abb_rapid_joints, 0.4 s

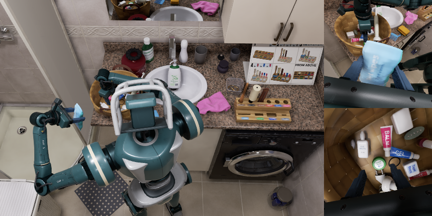R joints 66 3 -62 66 -122 105 22, 517 -4 966, -5 -3 -100, 52 -85 0, 56. L joints 28 49 -2 119 -78 92 -34, 397 200 1131, 14 -77 -63, -98 -18 0, 61. Torso joints 464. Base. Camera -460 182 2327, 48 -25 -84, -49 -87 -2
T_ROB_R: MoveAbsJ [65.8,2.8,-61.8,66.0,-122.2,105.1,22.2], vmax, fine, tool0;
T_ROB_R: g_MoveTo 55.5;
T_ROB_L: MoveAbsJ [27.6,48.5,-1.8,119.0,-77.9,92.2,-34.3], vmax, fine, tool0;
T_ROB_L: g_MoveTo 61.4;
Set_torso [464.4];
Set_base [0.0,0.0,0.0];

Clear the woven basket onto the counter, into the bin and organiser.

T_ROB_R: MoveAbsJ [63.5,0.0,-64.7,56.3,-122.3,101.4,18.8], vmax, fine, tool0;
T_ROB_L: MoveAbsJ [27.6,48.5,-1.8,119.0,-77.8,92.2,-34.3], vmax, fine, tool0;
T_ROB_L: g_MoveTo 59.1;
Set_base [-0.1,0.0,0.0];
